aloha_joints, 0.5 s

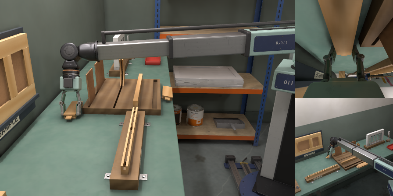R joints 53 87 276 256 24 -86 -88, 720 -742 -5, 34 22 -92, -55 83 0, 44. Torso joints 591. Base. Camera 1361 23 441, -78 -50 -38, -54 84 0
[0.928, 1.518, 0.276, 0.256, 0.415, -1.501, -1.536, 0.46, 0.591, 0.000, 0.000, 0.000]

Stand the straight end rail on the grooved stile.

[0.928, 1.560, 0.275, 0.255, 0.413, -1.539, -1.520, 0.36, 0.591, 0.000, 0.000, 0.000]
